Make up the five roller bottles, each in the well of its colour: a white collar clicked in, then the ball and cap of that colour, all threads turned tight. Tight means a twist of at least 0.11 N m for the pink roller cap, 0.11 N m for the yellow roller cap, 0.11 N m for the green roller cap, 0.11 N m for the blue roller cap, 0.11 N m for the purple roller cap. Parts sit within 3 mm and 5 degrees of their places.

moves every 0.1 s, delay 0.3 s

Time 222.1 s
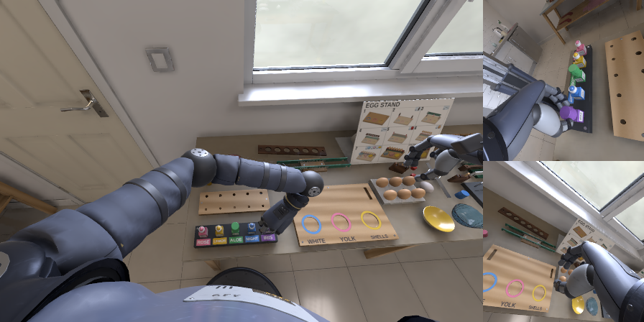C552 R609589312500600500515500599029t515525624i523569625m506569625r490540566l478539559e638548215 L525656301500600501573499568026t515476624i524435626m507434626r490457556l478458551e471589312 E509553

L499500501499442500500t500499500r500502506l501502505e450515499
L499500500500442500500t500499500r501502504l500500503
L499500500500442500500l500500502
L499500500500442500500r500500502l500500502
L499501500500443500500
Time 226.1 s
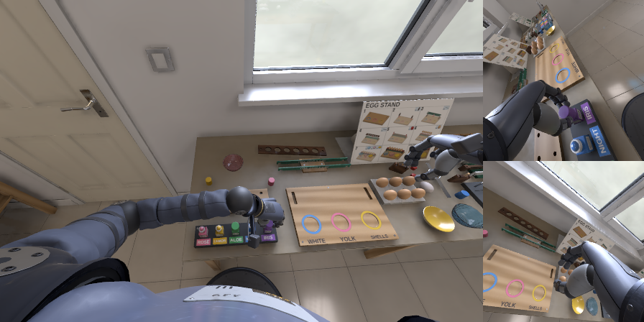C552 R609589312500600500515500599029t515525624i523569625m506569625r490540566l478539559e639548214 L525657300499600499400499503019t516471624i524438625m506436625r490460558l479460553e422610295 E509553

L500500500499555500500
L501500499499557500500
L501500500500559500500r499499499
L501500500500559500500
L500500499500559500500
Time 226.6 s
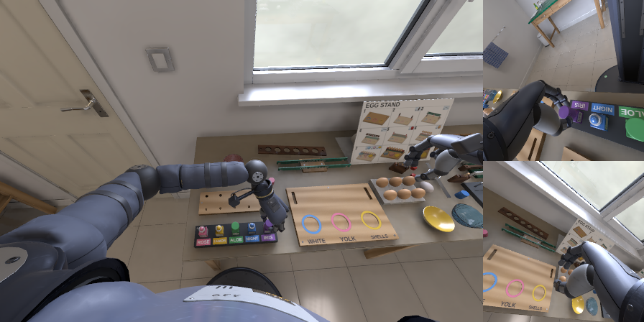C552 R609589312500600500515500599029t515525624i523569625m506569625r490540566l478539559e639548214 L525657301499600500450500587019t516471624i524438625m506436625r490458556l478458551e440599310 E509553

L500500499500559500500
L500500499500559500500
L500500499500558501500
L501500500500541501500
L501500500500518501500
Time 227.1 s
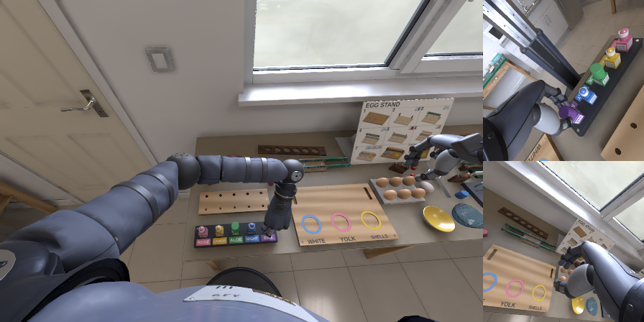C552 R609589312500600500515500599029t515525624i523569625m506569625r490540566l478539559e639548214 L525657301501600501555499583019t516471624i524438625m506436625r490458556l478458551e467591312 E509553

Lt498484495i498508497m500509496r500499500
L499500500t498486496i499507498m500508497
Lt498488496i499506498m500507497e500496502
Lt500494499i500503500m500503499
L501499499t501500500i500499500m499500500r500501500
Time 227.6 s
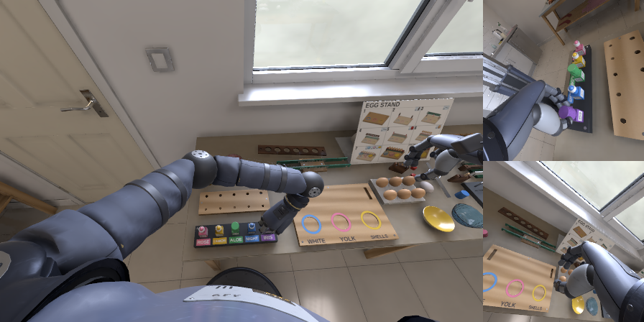C552 R609589312500600500515500599029t515525624i523569625m506569625r490540566l478539559e639548214 L525657301500600500582500558020t514472624i524438625m507436626r490457556l478458551e474589311 E509553

L501498499t501501500i500498500m500498500
L500498500500499499500t501502500i500497500m500497500
L499498500500483499500t501503500i500496500m500496500
L499498500500459500500t500505500i500494500m500495500r500501502l500501501
L499499501500446501500t500503500i499495500r500501506l501502505
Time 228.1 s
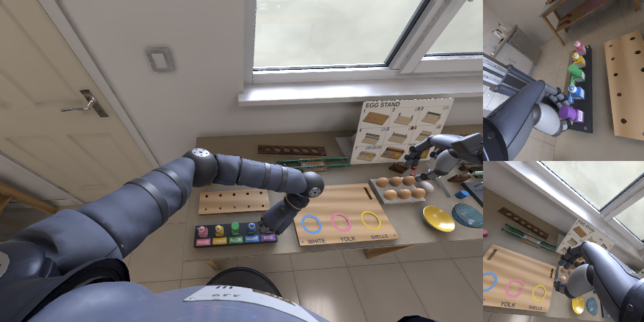C552 R609589312500600500515500599029t515525624i523569625m506569625r490540566l478539559e639548214 L525656301500600501581500558024t515474624i524436626m506434626r490458556l478458551e473588312 E509553

L499500501500443501500r500501506l500502504e457514502
L499500500500442500500r500501504l501502506
L499500500500442500500r500500502
L500501500500442500500r500500502l501500504
L500501500500442499500r500500502l500500502e447513487
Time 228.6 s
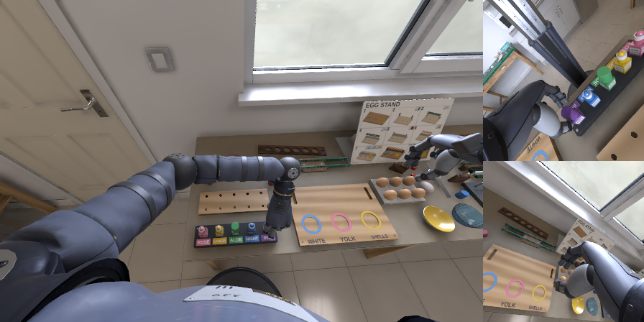C553 R609589312500600500515500599029t515525624i523569625m506569625r490540566l478539559e639548214 L525656301499600501501499600033t515478624i524430626m506429626r490460562l478460555e454595312 E509553

L499500500500443499500r500500502
L499500500500444499500r500500502l500500501e458518475
L500500499500445499500r500500502e468527465
L500500499500447500500
L500500499501446500500e490532456
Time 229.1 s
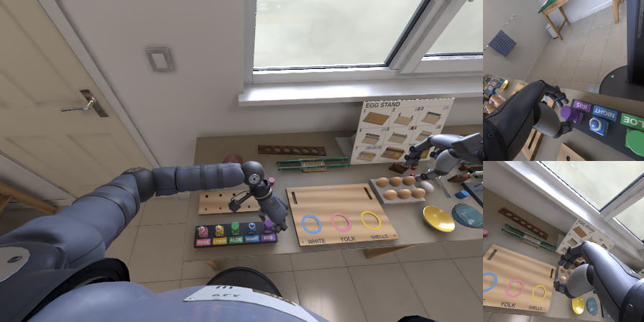C552 R609589312500600500515500599029t515525624i523569625m506569625r490540566l478539559e639548214 L525656301499600499412499547034t515478624i524430626m506429626r490460565l478461559e428603304 E509553

L501501500501444500500
L501500500501442500500
L500500500501442501500
L500500500501442501500e540528450
L500501500501441501500e547520458
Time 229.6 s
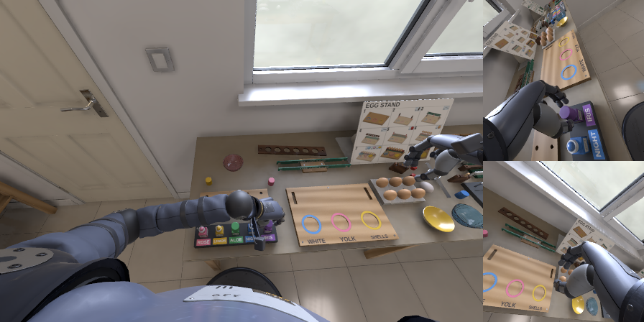C552 R610589312500600500515500599029t515525624i523569625m506569625r490540566l478539559e639548214 L525656301501600498415499447034t515478624i524430626m506429626r490460566l478461560e425621279 E509553

L500501500501452501500
L500500499501476501500
hold
L499500500500499501500
L500500500
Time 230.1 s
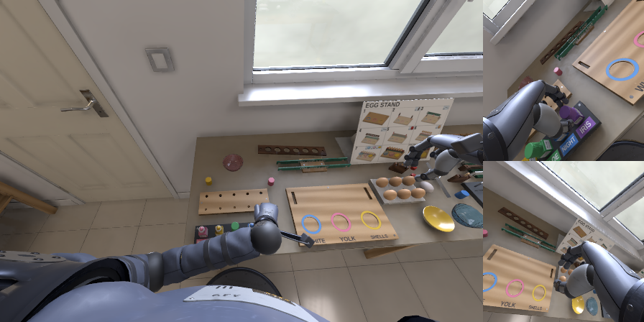C552 R609590312500600500515500599029t515525624i523569625m506569625r490540566l478539559e638548215 L524657301502600499485500401034t515478624i524429626m506429626r490460566l478461560e443631260 E509553

hold
Lt500495500i500506500m500506500
hold
Lt500495500i500506500m500506500
Lt500496500i500506500m500506499
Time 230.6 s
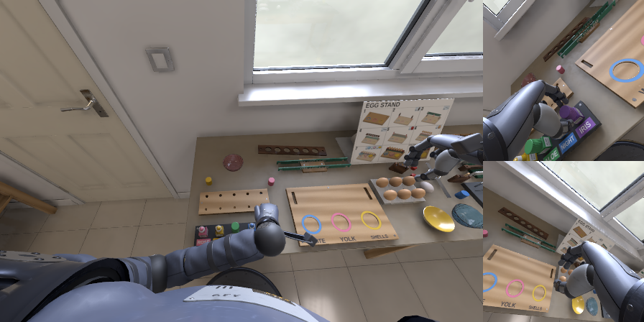C552 R609589312500600500515500599029t515525624i523569625m506569625r490540566l478539559e639548214 L525657301501600499486499401032t515477624i524430626m506430626r490460566l478461560e444631259 E509553

Lt500501500i500506500m500506500
Lt500497499i500502499m500502499
Lt501488497i499504498m500504498r500500498l501500498
Lt502478494i499506497m499506496r500500497
L500500500500511500500t502477493i498509497m499509496l501500497
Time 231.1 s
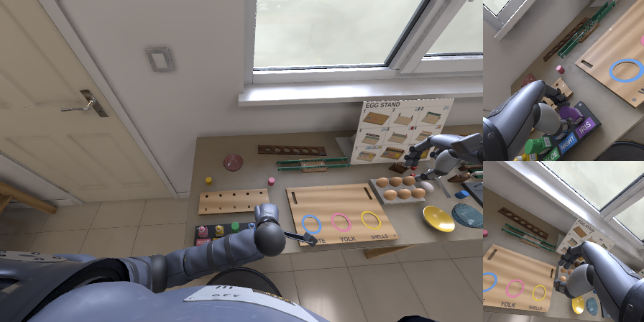C552 R609589312500600500515500599029t515525624i523569625m506569625r490540566l478539559e639548214 L525657301501600499486499401022t515475625i524438626m506437626r490460566l478461560e445631259 E509553

L500500500500534500500i498511496m499511495r500500497e467492527
L499500500500552500500m500511496r500500497l501500497
L499500501500558499500t501480494
L500500500500559499500t500480493r500500497l500500498
L500500499500559499500i499511497l500500498
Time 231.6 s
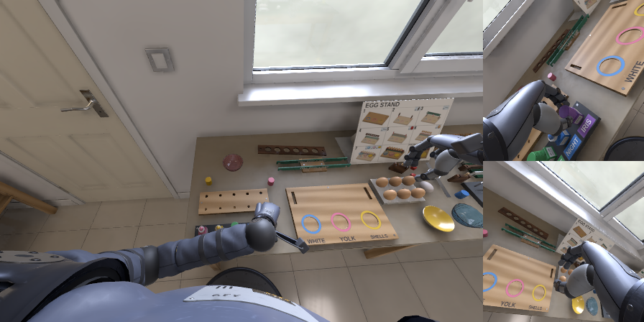C552 R609589312500600500515500599029t515525624i523569625m506569625r490540566l478539559e638548215 L525657301500600499445499417019t516471624i523437625m505437625r490460562l479461556e433627270 E509553

L500500500499557499500
L500500500499555499500r500499497l500499498
L500500501499553499500
L500500500499553500500
L500500500499554500500r500499499l500499499
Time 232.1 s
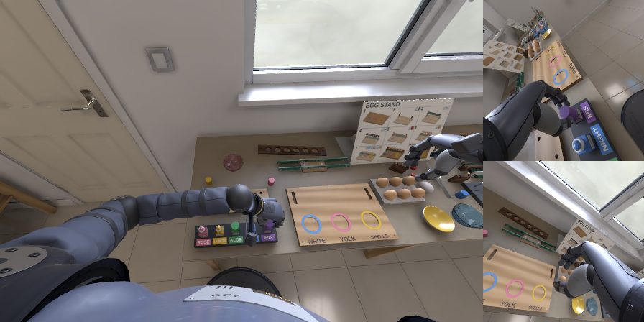C552 R609589312500600500515500599029t515525624i523569625m506569625r490540566l478539559e639548214 L525657300499600500400499510019t516471624i524438625m506437625r490460559l479460553e423608297 E509553

L501500500499556500500
L501500499500557499500
L500500499500558499500r499499499l500499499
L500500499500559500500
L501500499500559501500
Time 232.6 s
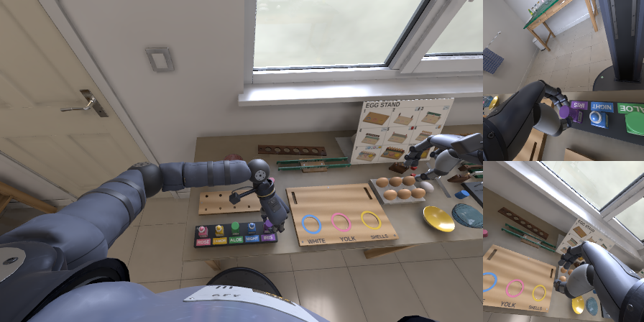C552 R609589312500600500515500599029t515525624i523569625m506569625r490540566l478539559e639548214 L525657301499600500456499590019t516471624i524438625m506437625r490459557l478459552e442598311 E509553

L501500499500559501500
L500500500500559500500
L500500500501555500500
L500500500501534501500
L500499500500512501500
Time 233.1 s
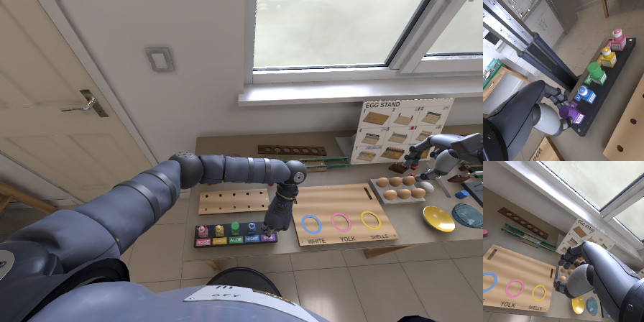C552 R609589312500600500515500599029t515525624i523569625m506569625r490540566l478539559e638548214 L525657301500600500561499580019t516471624i524438625m506437625r490458556l478458551e468590312 E509553

hold
L500500500
Lt499480494m500510496r500499500
Lt499485495i498508497m500507497
L500499499t500495499i499503499m500503499
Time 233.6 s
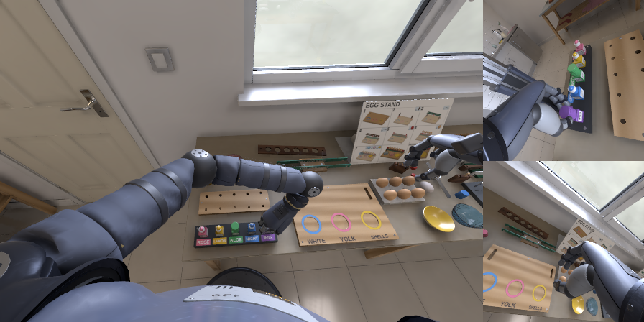C552 R609589312500600500515500599029t515525624i523569625m506569625r490540566l478539559e639548214 L525657301500600500581500558019t516471624i524438625m506437625r490458556l478458551e473589311 E509553

L500498500t501501500i500499500m500499500r500501500
L500498500t500502500i500498500m500498500
L500498500500497500500t500502500i500497500m500497500
L500498500500476500500t500503500i500496500m500496500
L499499500500454500500t499505500i500494500m500494500r500500503l500502504
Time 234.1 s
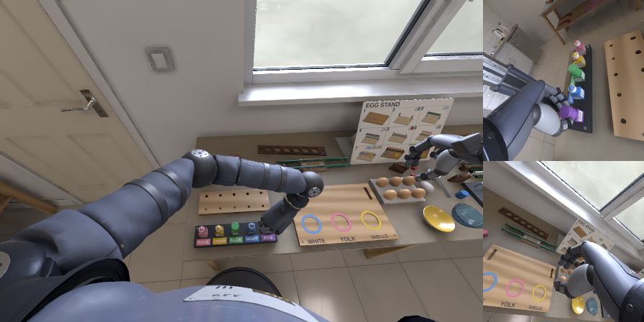C552 R609589312500600500515500599029t515525624i523569625m506569625r490540566l478539559e639548214 L525656301500600500581500558023t516474624i524436625m506435626r490458556l478458551e473588312 E509553

L498500501500444500500t499504500r500501503l500501503
L499500501500442500500t499501500r500501507l501502506
L499500500500442500500l501500503e451515498
L500500499500442500500l500500503
L500500500500442500500r500501503l500500502
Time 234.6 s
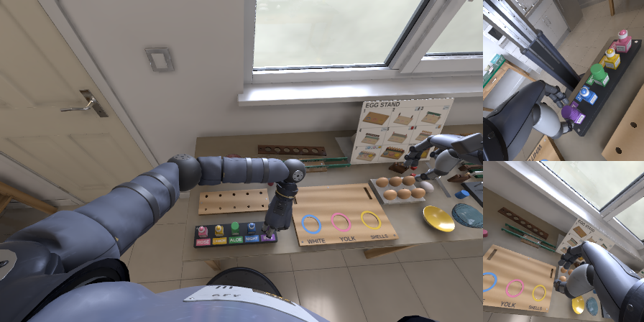C553 R609589312500600500515500599029t515525624i523569625m506569625r490540566l478539559e639548214 L525656301499600501515499599034t515478624i524430625m506429626r490459560l478460554e458595312 E509553

L500500500500443500500r500500502
L499500500500445499500r500500502
L499500500500446499500l501500501
L500500499500447499500r500500501
L501500499500448500500
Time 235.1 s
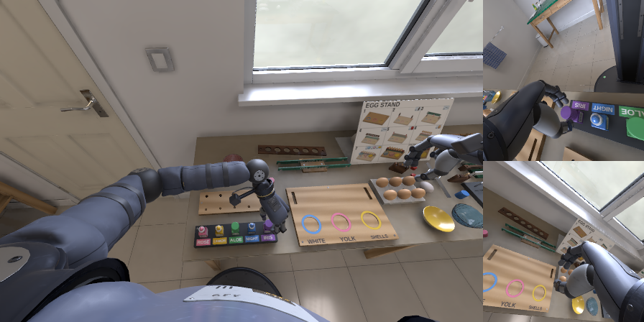C552 R609589312500600500515500599029t515525624i523569625m506569625r490540566l478539559e639548214 L525656301498600499420499560033t515477624i524429625m506429626r490460565l478460558e431603305 E509553

L501500499501447500500l500501501
L501500500501444500500e505538448
L501500500501442500500
L500500500501441501500
L500500500501441501500e542529448
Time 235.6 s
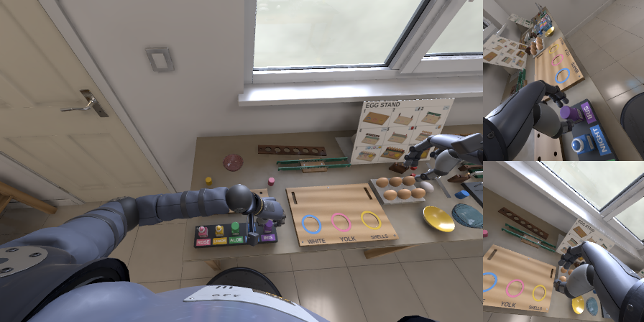C553 R609589312500600500515500599029t515525624i523569625m506569625r490540566l478539559e639548214 L525656301500600498407499464033t515477624i524429625m506429626r490460566l479461559e423617285 E509553

L500501500501442501500
L500501499501457501500
L500500498501480501500
L500500499
L500500500500500501500
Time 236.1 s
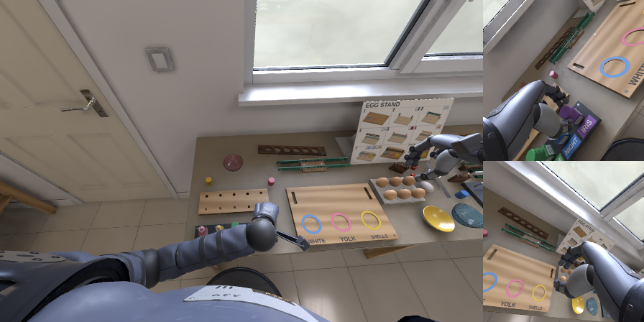C552 R609589312500600500515500599029t515525624i523569625m506569625r490540566l478539559e638548215 L524657301502600499482499402033t515477624i524429625m506429626r490460566l478461560e443631260 E509553

hold
Li500501500m500502500
Lt500496500i500505500m500506500
hold
Lt500496500i500505500m500506500
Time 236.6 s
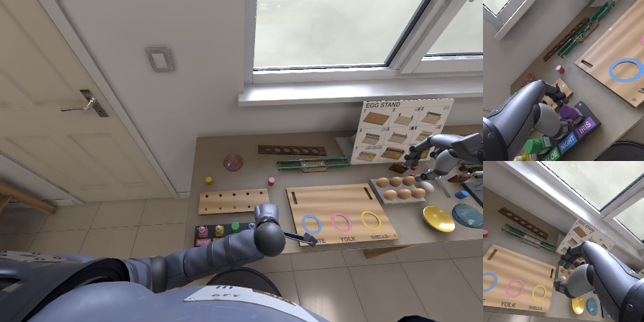C552 R609589312500600500515500599029t515525624i523569625m506569625r490540566l478539559e639548214 L525657301501600499486499401033t515477624i524429625m506429626r490460566l478461560e445631258 E509553

Lt500496500i500505500m500506499
Lt500496500i500505500m500501499
Lt500501500i500506500
Lt500496499i499502499m500503499
Lt501488497i498505498m500508498r500500498l500499498
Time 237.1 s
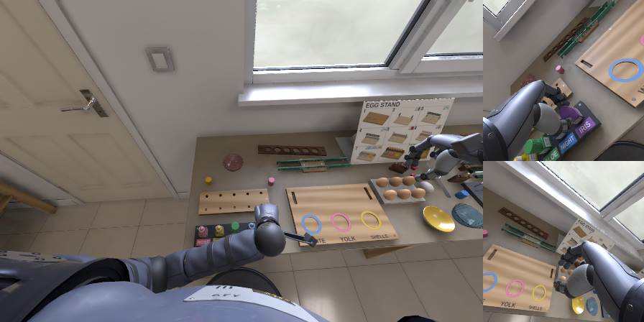C552 R609589312500600500515500599029t515525624i523569625m506569625r490540566l478539559e639548214 L525657301501600499486499401022t515474625i524437626m506436626r490460566l478461560e445631259 E509553

Lt501486496r500500497l501500497
Lt501488497m500505498l501499497
L500500500500515500500t501487497i499506499m500506498r500500497l501499497e484497513
L500500500500539500500t501485496i499507498m499508497r500500497
L499500501500554500500t500484496l500500498e452482544
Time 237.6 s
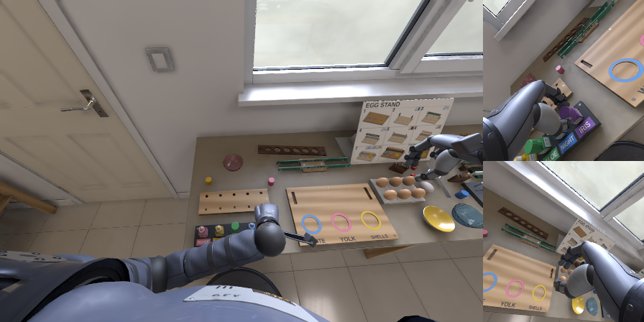C552 R609589312500600500515500599029t515525624i523569625m506569625r490540566l478539559e639548214 L525657301501600499486499401020t515473624i523438625m506436625r490460564l479461557e445631259 E509553

L499500500500558499500t500482495i499509497m499509496r500500497l500500498
L499500500500558499500t501480494i499509497m500510496l500500498
L500500500499559499500t500479494i499510497m500511496r500499497l500499498
L500500500499557499500l500499498
L500500501499554499500r500499498
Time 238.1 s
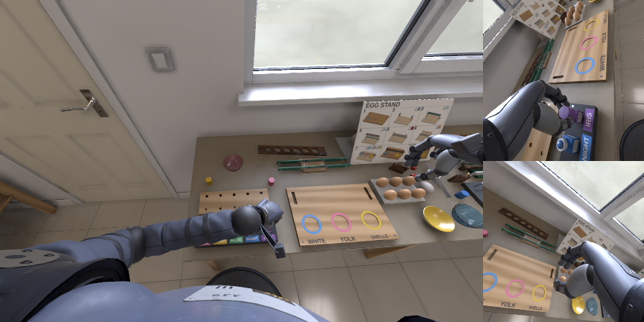C552 R610589312500600500515500599029t515525624i523569625m506569625r490540566l478539559e639548214 L525657300500600499412499452019t516472624i524438625m505437625r490460559l479460554e425620281 E509553

L500500501499553499500
L500500501499553499500
L500500501500554500500t500480493i498508497m500511495r500499499l500499499e536485523
L501500500500556500500
L501500499499558500500
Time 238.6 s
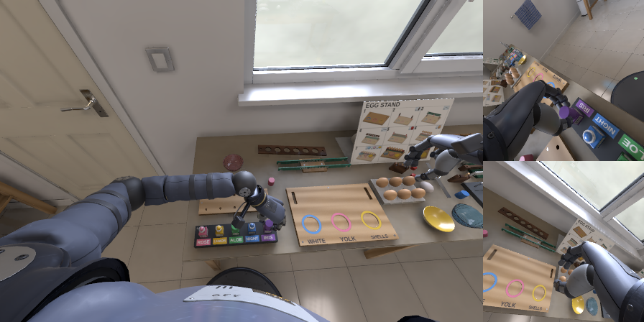C552 R610589312500600500515500599029t515525624i523569625m506569625r490540566l478539559e639548214 L525657301499600499414499550019t516472624i524439625m506437625r490459557l478459552e428602306 E509553

L501500500499559500500r499499499
L501500500500559500500
L500500499500559500500
L500500499500559500500e549482500
L501500499500559500500
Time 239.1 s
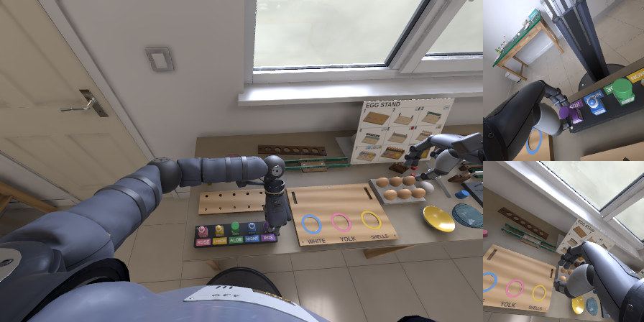C552 R609589312500600500515500599029t515525624i523569625m506569625r490540566l478539559e639548214 L525657301499600501503499600019t516471624i524438625m506437625r490458556l478458551e454595312 E509553

L500500500500551500500
L500500500500529501500t499480494r500499500
L500500500500510501500
hold
hold
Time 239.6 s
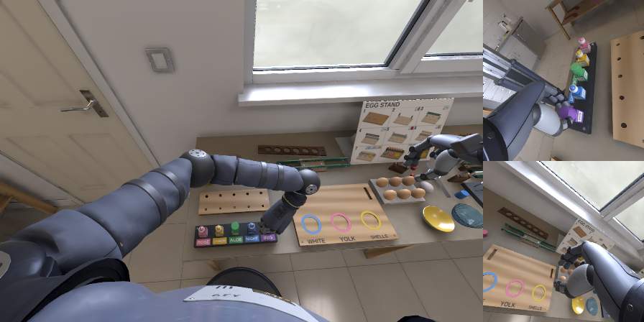C552 R609590312500600500515500599029t515525624i523569625m506569625r490540566l478539559e638548215 L525657301500600500581500559019t516471624i524438625m506437625r490457556l478458551e473588312 E509553

Lt499487496i499505498m500507497
L501499499t500497499i500501499m500502499
L501498499t500501500i500499500m500499500
L500497500500496500500t500502500i500498500m500498500
L499498500501476500500t500503500i500497500m500497500
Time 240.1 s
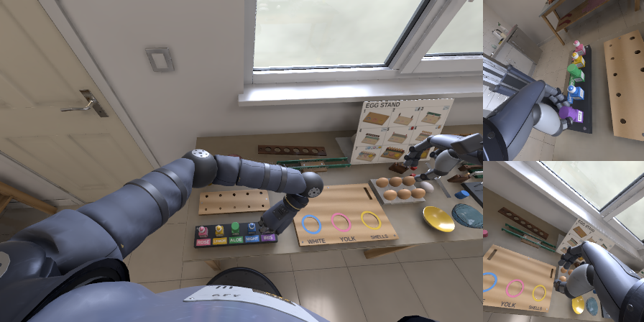C552 R609590312500600500515500599029t515525624i523569625m506569625r490540566l478539559e639548214 L525657301500600500582500558020t516472624i524438625m506436625r490457556l478458551e474588312 E509553

L499499500500454500500t500505500i500493500m500494500r500501501l500500501e472509505
L499499500500444500500r500502503l501502503
L499500501500442500500t500502500r500503504l501502506
L499501500499442500500r500502506l500501503
L499500500500442500500l501502503e446515495
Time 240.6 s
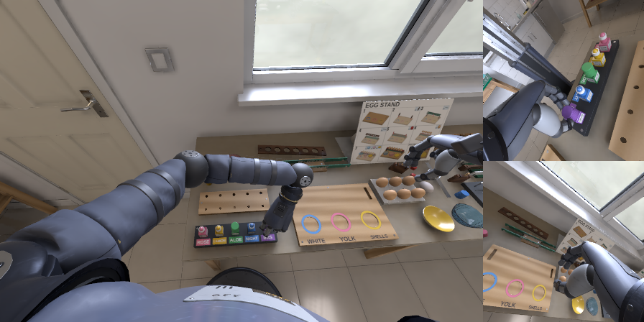C552 R609589312500600500515500599029t515525624i523569625m506569625r490540566l478539559e638548214 L525656301499600501537499593032t516478624i524431625m506430626r490458557l478458552e463592313 E509553

L500500500500442500500l501502503
L500500501500442499500r500500502
L499500500500444499500t499499500r500500502l500500502
L499500499500446499500r500500502e461521472
L500500499500447500500r500500502l500499501e471526465
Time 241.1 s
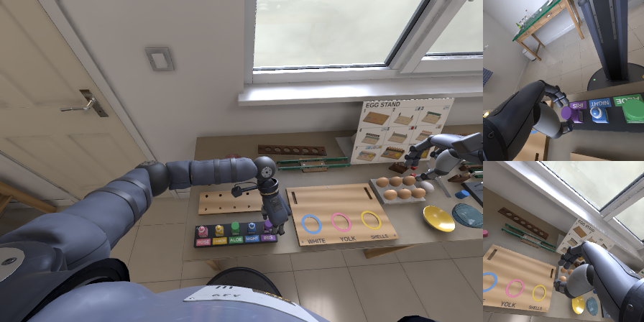C552 R609589312500600500515500599029t515525624i523569625m506569625r490540566l478539559e639548214 L525656301498600499434499575034t516478624i524430625m506429626r490460563l479462558e435600309 E509553

L500500500500447500500
L501500500501446500500e492532456
L501500500501444500500
L500500500501442500500
L500500500501442501500
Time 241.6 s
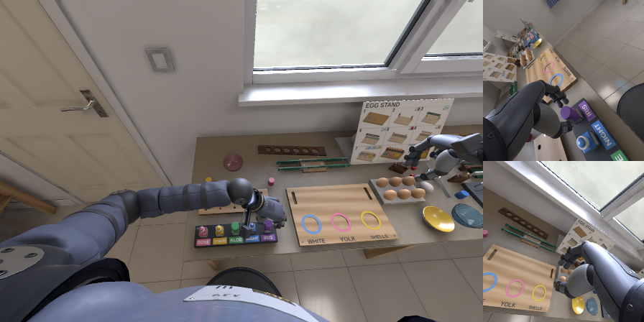C552 R609590312500600500515500599029t515525624i523569625m506569625r490540566l478539559e639548214 L525657301499600498401499484033t515477624i524430625m506429626r490460566l479461559e422614290 E509553

L500501500501441501500e541527453
L500501500501441501500
L500501500501457501500e540511471
L500500499501481501500
hold
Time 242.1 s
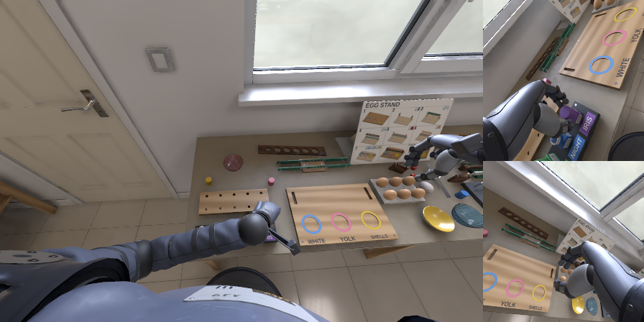C552 R609589312500600500515500599029t515525624i523569625m506569625r490540566l478539559e639548215 L525657301502600498469499405033t515477624i524430625m506429626r490460566l479461559e439630263 E509553

L499500500500500501500
L500500500500500501500
Lm500502499
Lt500496500i500504500m500506499
Lm500505500
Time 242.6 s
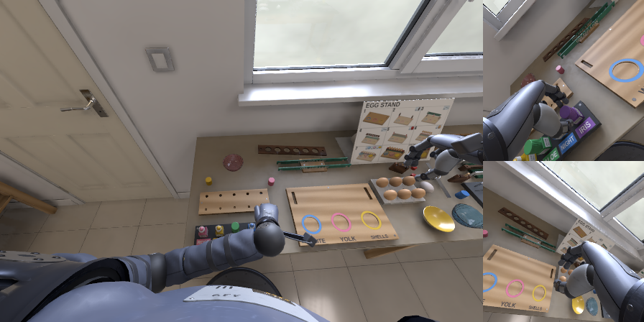C552 R610589312500600500515500599029t515525624i523569625m506569625r490540566l478539559e639548214 L525657301501600499486500401033t515477624i524430625m506429626r490460566l479461559e444631260 E509553

Lt500496500i500504500m500504500
Lt500496500i500504500m500504500
Lt500496500i500504500m500505500
Lt500501500i500504500m501500500
Li500504500m500499500
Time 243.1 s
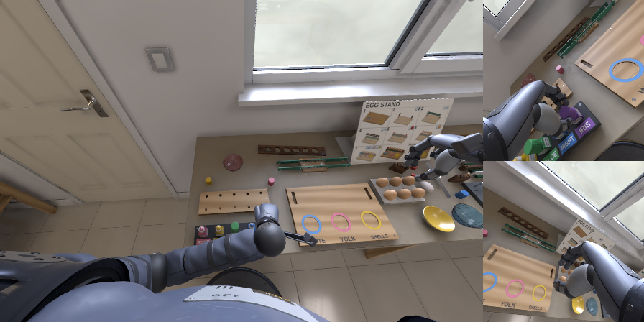C552 R609589312500600500515500599029t515525624i523569625m506569625r490540566l478539559e639548214 L525657301501600499486500401024t515473624i524434625m506435625r490460566l479461559e444631260 E509553

Lt500497499i499500500m500502499
Lt502483496i499504498m500508497r500499498l500500499
Lt503475493i498509497m500512496r500500497l501500497
L500500500500515500500t502480494i499508497m500510496
L500500500500539500500t502479493i498510497m499512495r500500497e463490529
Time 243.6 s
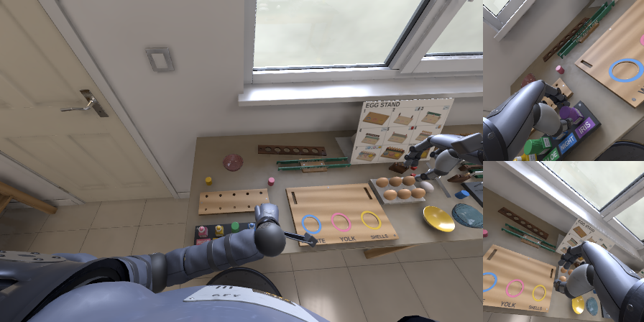C552 R609589312500600500515500599029t515525624i523569625m506569625r490540566l478539559e639548214 L525657301501600499486500401021t515472624i524437625m506436625r490460566l478461559e444631260 E509553

L499500500500554500500t501478492i498511496r500500497l501500498
L499500501500558499500t501475491i498513496m499514495l500500498
L500500500499558499500t502472489i498514495m499515494r500500497l500500498
L500500499499558499500t502471488i498515495m500515493l500500498
L500500500499557499500m500515493r500499497l500499498
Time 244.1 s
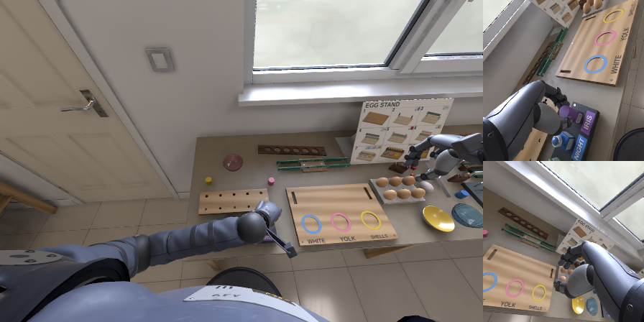C552 R610589312500600500515500599029t515525624i523569625m506569625r490540566l478539559e639548214 L525657301500600499425499434019t516471624i524437625m506437625r490460561l479461555e428624276 E509553

L500500501499553499500l500499498
L500500501499551499500
L500500500500552499500i497514495r500499498l500499499
L500500500500554500500
L501500500499556500500
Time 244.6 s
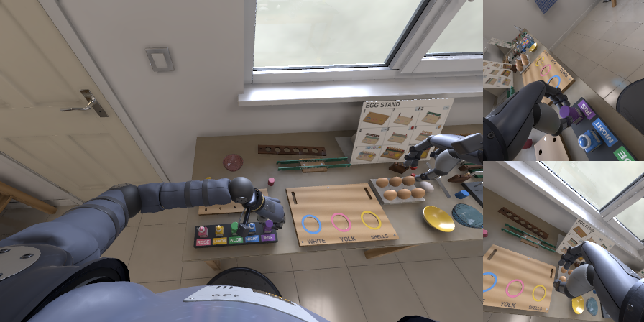C552 R609589312500600500515500599029t515525624i523569625m506569625r490540566l478539559e639548214 L525657301499600499405499531018t516470624i525438625m506437625r490459558l478460552e425604302 E509553

L501500499499558500500r499498499l500499499
L501500499500558500500
L500500499500559500500
L500500499500559500500
L500500499500559501500t500471489
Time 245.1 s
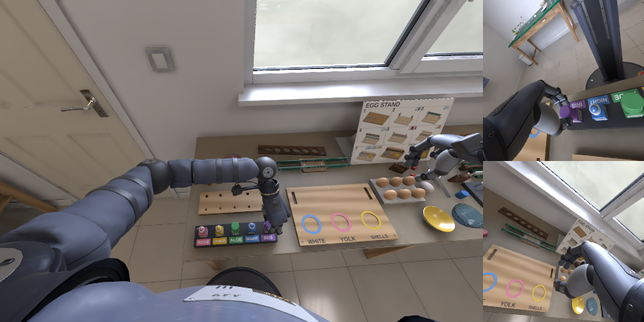C552 R609589312500600500515500599029t515525624i523569625m506569625r490540566l478539559e639548214 L525657301500600501479499598018t516470624i524438625m506437625r490457556l478458551e448596312 E509553

L500500499500559501500
L500500500501553501500t494470488m500512494e534492493
L500499500501532500500
L500499500500512500500t488473488i497516494m500512494
Lt485473488
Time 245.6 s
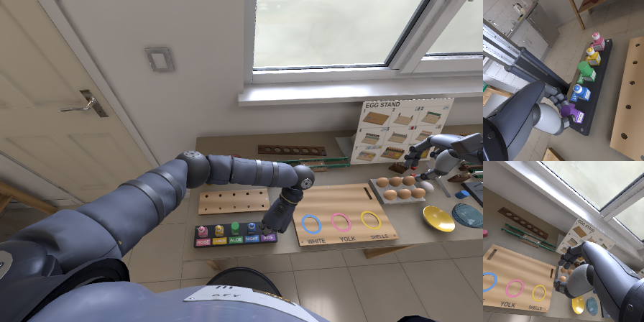C552 R609589312500600500515500599029t515525624i523569625m506569625r490540566l478539559e638548215 L524657301500600501575500566016t525469624i524437625m506439625r490457556l478458551e471590312 E509553

hold
Lt483473488
hold
Lt481473488
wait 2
L500498500t490480493i499511496m500509496
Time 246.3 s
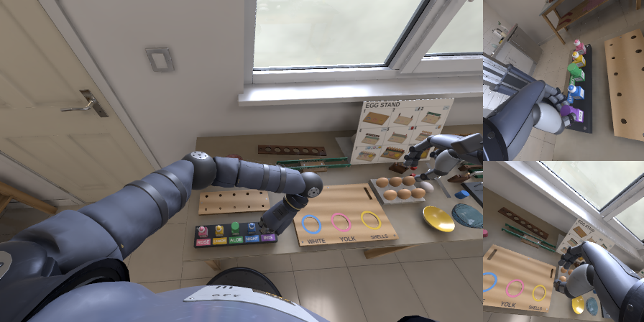C552 R609589312500600500515500599029t515525624i523569625m506569625r490540566l478539559e639548214 L525657301500600500581500558016t525469624i523436625m505439625r490457556l478458551e473590311 E509553

L500497500t496494499i500503499m500503499
Lt500501500i500499500m500499500
L501495499t500502500i500498500m500498500
L500487500501499500500t499503500i500497500m500496500
L500480502500494500500t498505500i500496500m500495500
L501479510500480500500t494510500i500492500m501489500r500501502l500500503
L503483519500467501500t492509500m501491500r500502506l501502505e486492509
L504490526499460501500t492506500m501494500r500501504l501503506e485491510
